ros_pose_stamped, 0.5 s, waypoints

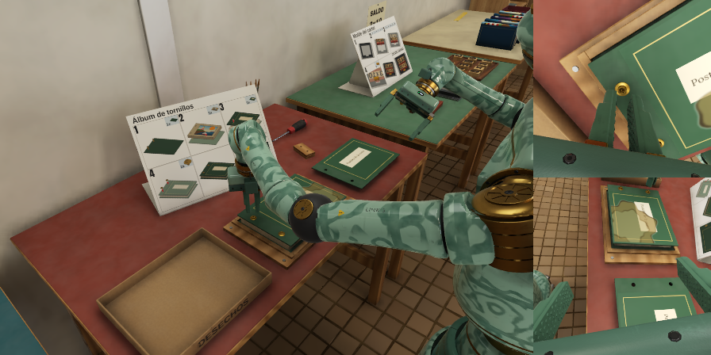R 455 -233 1028, 20 81 -55, 93 2 37, 110. L 632 198 901, 0 0 -100, -70 -72 0, 14. Base. Camera 61 764 1554, 55 -61 -57, -75 -66 -3
right_pose: {position: {x: 0.4549, y: -0.2333, z: 1.0282}, orientation: {x: -0.551, y: -0.686, z: -0.432, w: 0.199}}
right_gripper: {position: 0.1100}
left_pose: {position: {x: 0.6322, y: 0.1983, z: 0.9009}, orientation: {x: 0.927, y: -0.376, z: -0.002, w: 0.002}}
left_gripper: {position: 0.0135}
base: {forward: 0.0000, left: 0.0000, turn_left: 0.000}

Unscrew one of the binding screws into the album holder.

right_pose: {position: {x: 0.4547, y: -0.2332, z: 1.0283}, orientation: {x: -0.551, y: -0.686, z: -0.432, w: 0.199}}
left_pose: {position: {x: 0.6323, y: 0.1975, z: 0.8762}, orientation: {x: 0.927, y: -0.376, z: -0.002, w: 0.002}}
left_gripper: {position: 0.0138}
base: {forward: 0.0000, left: 0.0001, turn_left: 0.000}
